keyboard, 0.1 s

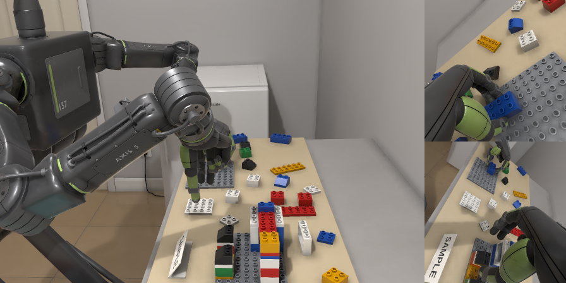R -37 339 647, 0 100 0, 24 0 97, 51, tips 15 14 124, 24 80 125, 6 80 125, -10 41 66, -21 39 60. L -8 470 1062, 1 100 -1, -100 1 5, 26, tips 15 -25 124, 24 -66 125, 7 -66 125, -10 -42 56, -22 -42 51. Base. Camera 1312, -2 36 93, 100 5 0

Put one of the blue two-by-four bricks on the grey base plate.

L> f3 x15 thumb 0 -6 -3 index 0 3 -1 middle 0 3 -1 ring 1 -1 -1
